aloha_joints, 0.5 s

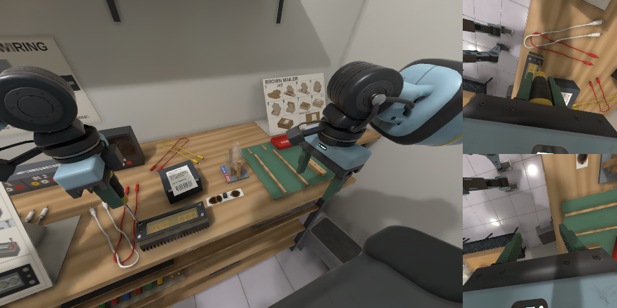R joints 134 71 -85 133 -71 101 -26, 350 -300 191, -1 0 -100, 100 0 -1, 75. L joints 136 33 -95 104 108 -91 -14, 469 128 193, 0 -1 -100, 100 10 0, 29. Torso joints 406. Base. Head -21 39. Camera 193 -31 472, 72 -28 -63, -36 -93 0
[2.381, 0.581, -1.661, 1.824, 1.877, -1.591, -0.238, 0.26, 2.335, 1.240, -1.490, 2.315, -1.241, 1.768, -0.458, 0.68, 0.406, 0.000, 0.000, 0.000, -0.368, 0.684]

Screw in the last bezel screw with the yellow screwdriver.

[2.302, 0.581, -1.572, 1.815, 1.825, -1.646, -1.416, 0.00, 2.334, 1.239, -1.490, 2.313, -1.242, 1.767, -0.459, 0.68, 0.406, 0.000, 0.000, 0.000, -0.369, 0.684]
